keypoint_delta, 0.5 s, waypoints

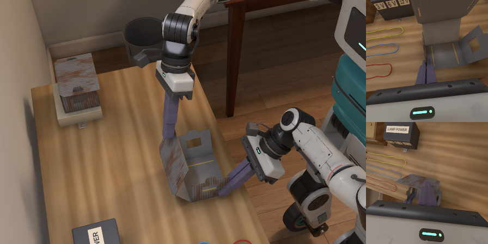R -58 924 755, -12 93 -35, -33 29 90, 0. L 75 1061 679, -62 76 -17, -27 0 96, 2. Base. Camera 1083, -2 76 65, 100 2 0

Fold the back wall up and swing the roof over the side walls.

R582527540496488477495491475 L497501500499498494497498503 B500500500
